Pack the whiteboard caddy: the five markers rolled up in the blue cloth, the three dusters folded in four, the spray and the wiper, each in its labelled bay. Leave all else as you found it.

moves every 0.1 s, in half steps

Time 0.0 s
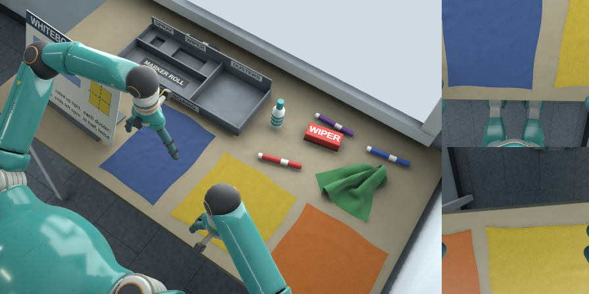C558 R509777354500600501420500560126t500425646i512574647m488574647e538744291 L465764421501600500580500440126t500575645i512426647m488426647e400725452

hold
L498502500500504502500
L494504499501510504500
L492506498500518508500
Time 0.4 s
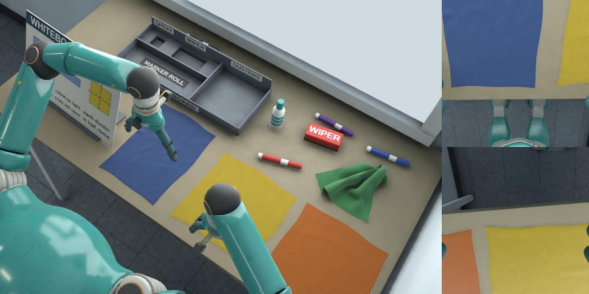C558 R509777354500600501420500560126t500425646i512574647m488574647e538744291 L464764420498600501577502436126t500575645i512426647m488426647e401725452

L488508499501526511500
L486508499501530511500
L484508498501530513500
L484510496501530515500
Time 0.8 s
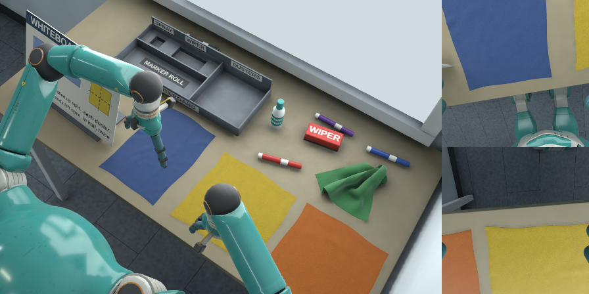C558 R509777354500600501420500560126t500425646i512574647m488574647e538744291 L461766420489599503560508421126t500575645i512426647m488426647e403727452

L486510497501530513500
L484510498503530513500
L484510498503530513500
L486510497501530513500e506494493
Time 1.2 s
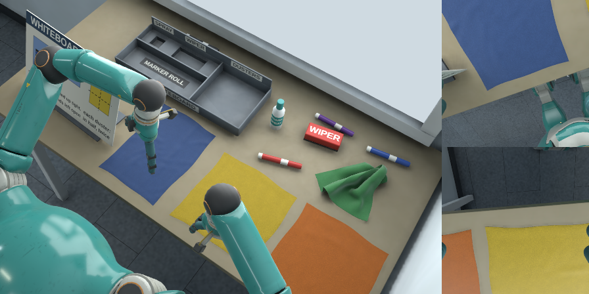C558 R509777354500600501420500560126t500425646i512574647m488574647e538744291 L457768420481598508539515409126t500575645i512426647m488426647e406729451

L486510497501528513500e500484490
L484508498501530513500e502486490
L484508498501530513500
L484510498501530513500
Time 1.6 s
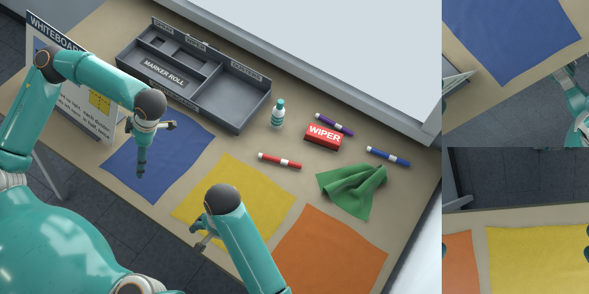C558 R509777354500600501420500560126t500425646i512574647m488574647e538744291 L454770419474596514516518403126t500575645i512426647m488426647e406727450

L484510496501530513500
L484510496501530513500e508498494
L484510496503530513500e504490491
L484510498503530513500e502488490
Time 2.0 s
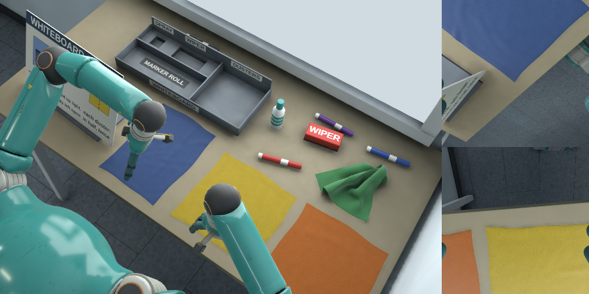C558 R509777354500600501420500560126t500425646i512574647m488574647e538744291 L450773419469592522491520402126t500575645i512426647m488426647e408727449

L484510498501530513500e502488490
L484510498501530513500e502490492
L484510496501530513500e502490492
L484510496501528513500e502492492
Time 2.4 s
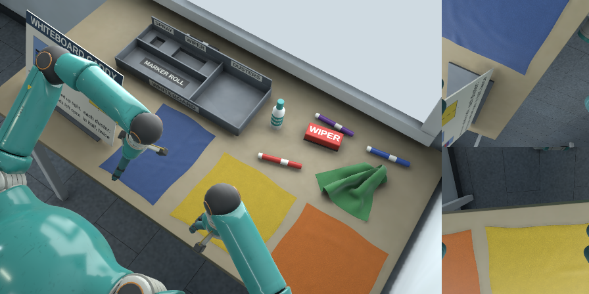C558 R509777354500600501420500560126t500425646i512574647m488574647e538744291 L447775418466589530467519408126t500575645i512426647m488426647e408724447

L484508496501528513500e504494493
L484508498501530513500e504494493
L484510498501530513500e503494495
L484510496501530513500e503496495
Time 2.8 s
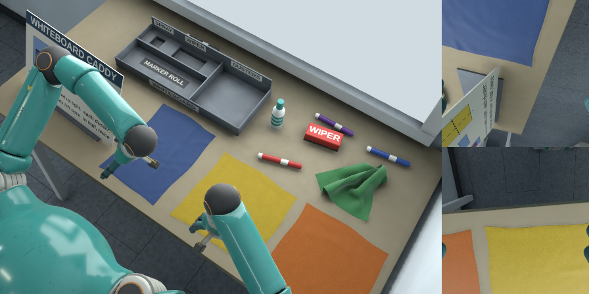C558 R509777354500600501420500560126t500425646i512574647m488574647e538744291 L443777418465585539445515418126t500575645i512426647m488426647e409723446

L484510496501530513500e503496495
L484510498501530513500e503496495
L482510498501530513500e503496495
L483510496501528513500e503498495
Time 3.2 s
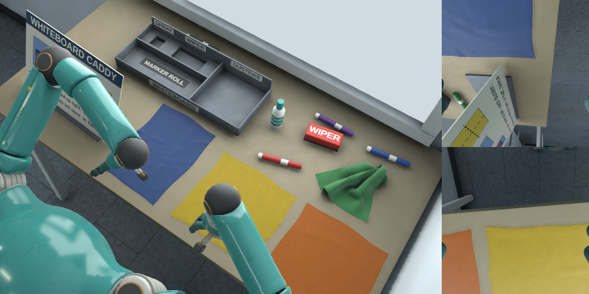C558 R509777354500600501420500560126t500425646i512574647m488574647e538744291 L439779417467581548426510433126t500575645i512426647m488426647e410722445

L484510496501528513500e503498495
L484510498501530513500e503498497
L482508498501530513500e504502499
L484508496501526511500e504502499
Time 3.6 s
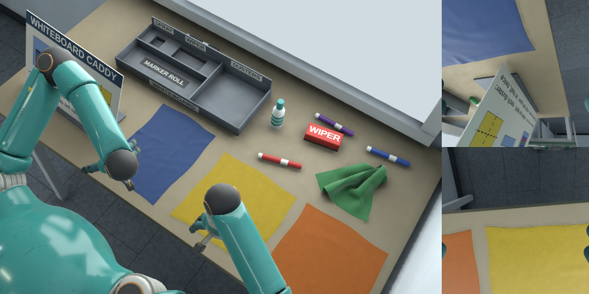C558 R509777354500600501420500560126t500425646i512574647m488574647e538744291 L436781417471578556413503451126t500575645i512426647m488426647e410722444

L488508497502520509500e503498497
L494504499501512506500
hold
hold
R500498500 L500498500
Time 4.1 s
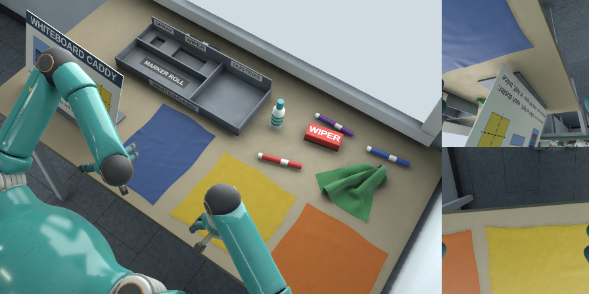C558 R509777354500600501420500560126t500425646i512574647m488574647e538744291 L435782417473577558409500458126t500575645i512426647m488426647e411722443

R500490500e500494500 L498490500e496490499
R498476500e500484500 L498476500e495476497
R498464500e501474502 L500462500500500498500e493464496
R498454500502500500500e501468504 L500452500e491456494
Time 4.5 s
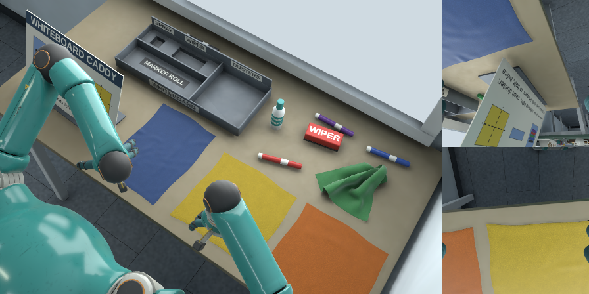C558 R509772354500600501420500560126t500425646i512574647m488574647e538740292 L435776416473577559409501458126t500575645i512426647m488426647e409717443

R500448500e502466507 L500448500e489454493
R500452500e502466507 L500452500e491456494
R500456500e501464506 L500456500e493458494
R500460500e501464504 L500460500e495458495
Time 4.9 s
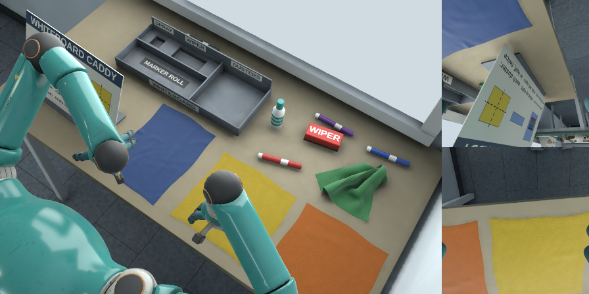C558 R509761354501600502420499560126t500425646i512574647m488574647e538733293 L435765416473577559409501458126t500575645i512426647m488426647e407707442

R500458500e502466507 L500458500e493458494
R500458500e502468507 L502456500e493458494
R502460500e502470507 L502460500e495460495
R502462500e502472509 L500462500e495462495
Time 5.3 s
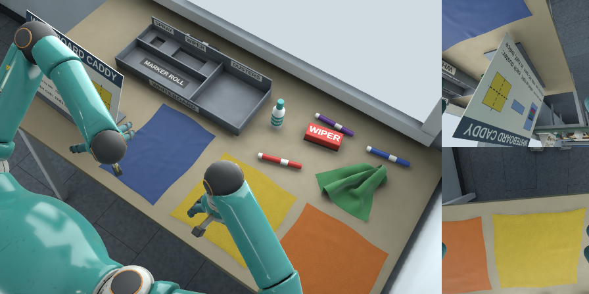C558 R509751354501600502420500560126t500425646i512574647m488574647e539726294 L435756416473577558409501458126t500575645i512426647m488426647e406698440

R500468502e504476509 L500468500e497466497
R500482502498500501500e505484505 L500482502e500474498
Re505498505 L501496502500500502500
hold
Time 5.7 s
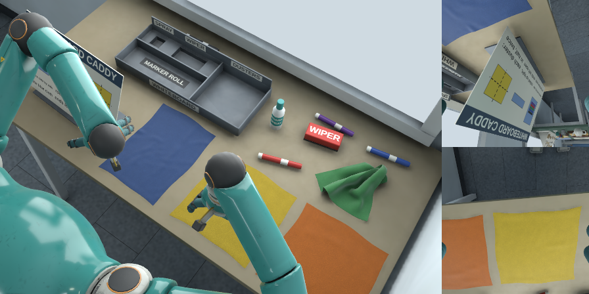C558 R509747354500600501420500560126t500425646i512574647m488574647e540722296 L435752417473577558409500458126t500575645i512426647m488426647e406692440

hold
R500498500
hold
hold
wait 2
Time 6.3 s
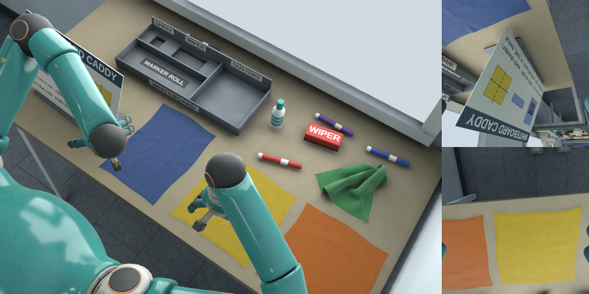C558 R509747354500600500420500560126t500425646i512574647m488574647e540723296 L435752417473577558409500458126t500575645i512426647m488426647e406693440

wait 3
R500496500 L498496500
R499482498502500500500e504498507 L499482498500500498500e497482497
R499464498e502482509 L500464498e494462492
R499452498500500498500e499462504 L500452498e492452492
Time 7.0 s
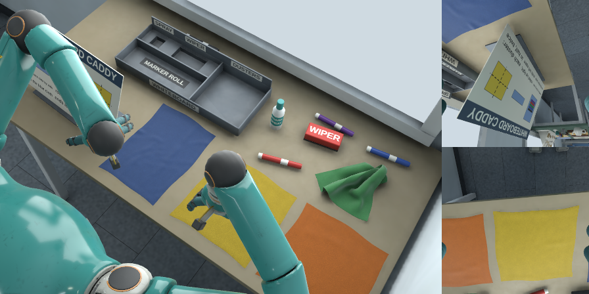C558 R509743354500600502420499560126t500425646i512574647m488574647e540721297 L435747416474577559409501458126t500575645i512426647m488426647e405688439

R498448500500500498500e497454503 L498448500502500500500e491454494
R500452502e496454501 L498450500e491456494
R502464500e495460497 L502462500500500500500e493462494
R502480500498500501500e496470493 L503482503498500501500e496474499
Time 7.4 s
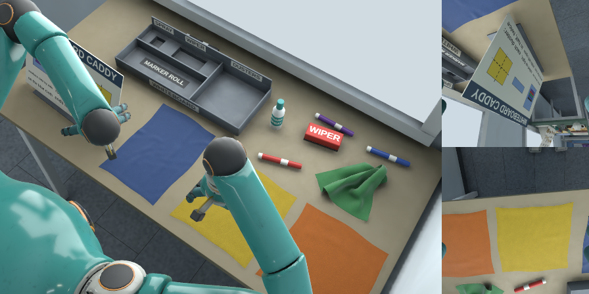C558 R509732354501600502420500560126t500425646i512574647m488574647e539711297 L435737416473576559409501458126t500575645i512426647m488426647e403679438

R501498502 L501500502
hold
hold
hold
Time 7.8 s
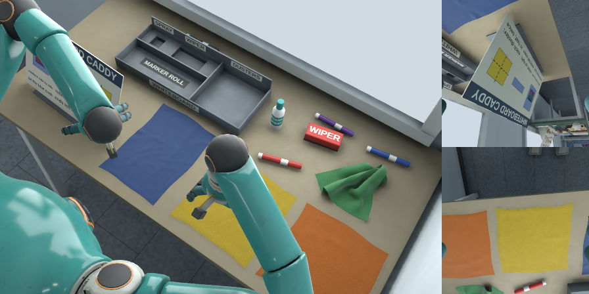C558 R509732354500600501420500560126t500425646i512574647m488574647e539710297 L435737417473577558409500458126t500575645i512426647m488426647e403678438

hold
B502501499
B510504495
B522508489
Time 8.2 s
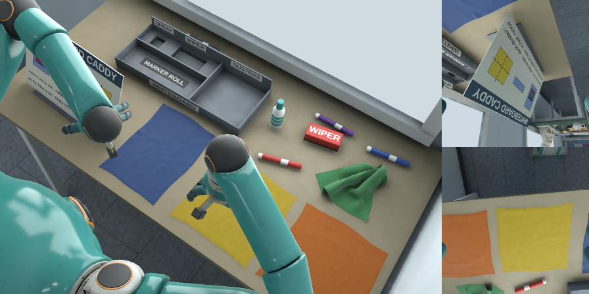C558 R509732355500600501421500561126t500425646i512574647m488574647e539710297 L435736417473576559409500458126t500575645i512426647m488426647e404678440

B534512482
B544515477
B552518474
B556520471
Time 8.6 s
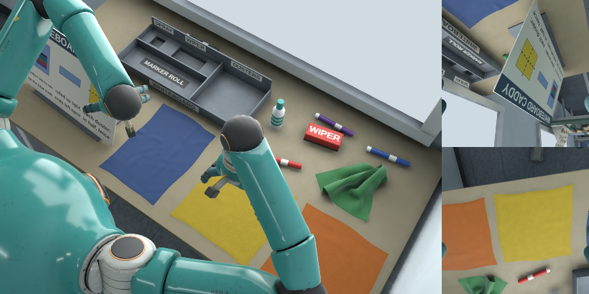C558 R517732366500600501425500566126t500425646i512574647m488574647e543710307 L447737434477576560407500465126t500575645i512426647m488426647e417678458

B557520470
B556519471
B551517474
B542515478
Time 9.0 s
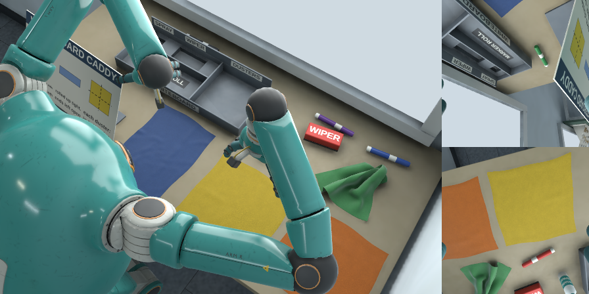C558 R529732381500600501431500572126t500425646i512574647m488574647e549710319 L465737455482577562404500473126t500575645i512426647m488426647e437678480

B532512483
B520507489
hold
hold
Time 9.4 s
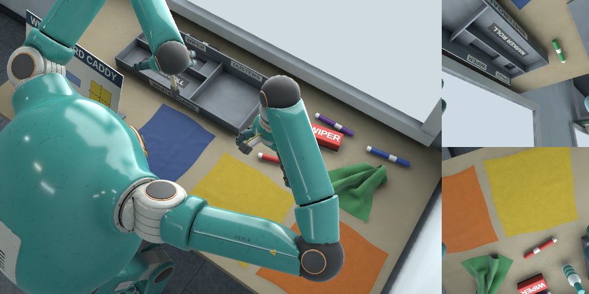C558 R534732387500600500433500575126t500425646i512574647m488574647e551710324 L473737463485577562403500476126t500575645i512426647m488426647e446678489

hold
hold
hold
hold
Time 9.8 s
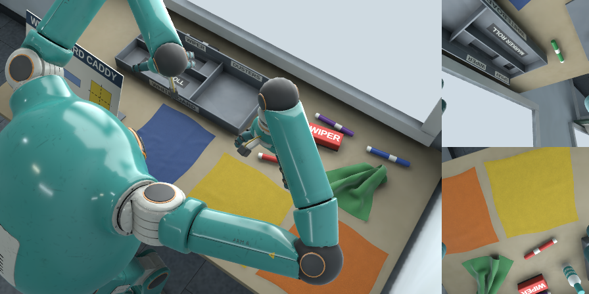C558 R533732386500600501433500575126t500425646i512574647m488574647e551710323 L472737461485577563403500476126t500575645i512426647m488426647e445678488

hold
hold
hold
hold
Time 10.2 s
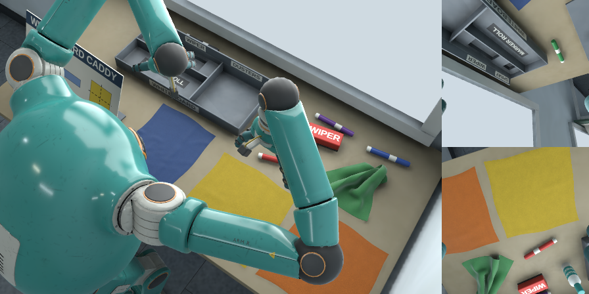C558 R533732386500600501433500575126t500425646i512574647m488574647e551710323 L472737461485576563403500476126t500575645i512426647m488426647e445678488

L498500508499494496500t500492500i500508500m500508500e491494502
L495500513498486491500t500488500i500512500m500512500e480486505
L493500521497476489500t500489500i500511500m500511500e469478507
L491500529498470485500t500491500i500511500m500511500e461476509
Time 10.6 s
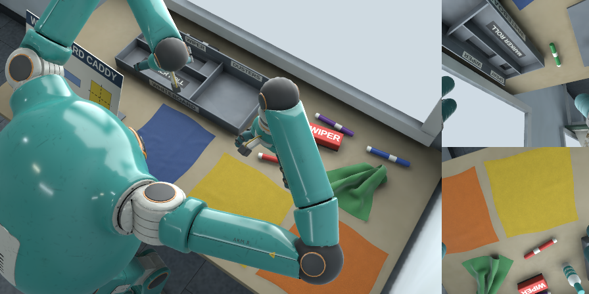C558 R533732386500600501433500575126t500425646i512574647m488574647e551710323 L471737464483578560406505466110t500564646i512437647m488437647e441675490

L490500533498468483500t500493500i500511500m500511500e456474510
L490500531496468483500t500494500i500511500m500511500e459486515
L490500531496468483500t500494500i500511500m500511500e462496521
L488502530498468483500t500494500i500511500m500511500
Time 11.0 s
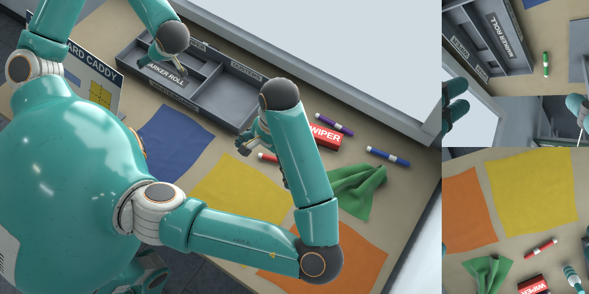C558 R533732386500600501433500575126t500425646i512574647m488574647e551710323 L469737471479582553418515444089t500556646i512450647m488450647e432672493

L488500530498468483500t500493500i500511500m500511500
L488502530496468483500t500492500i500511500m500511500
L488502530496468483500t500491500i500512500m500512500
L487502530498470485500t500491500i500505500m500505500
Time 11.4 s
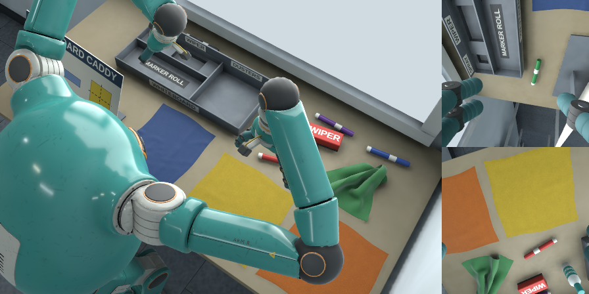C558 R533732386500600501433500575126t500425646i512574647m488574647e551710323 L466737477478586546437523426066t500547646i512464647m488463647e424673498

L487502530498468485500t500491500i500505500m500505500
L485502527498468483500t500490500e459504517
L485504527496468483500t500498499i500504499m500504499e455502516
L485502527496468483500t500488497i500512497m500512497
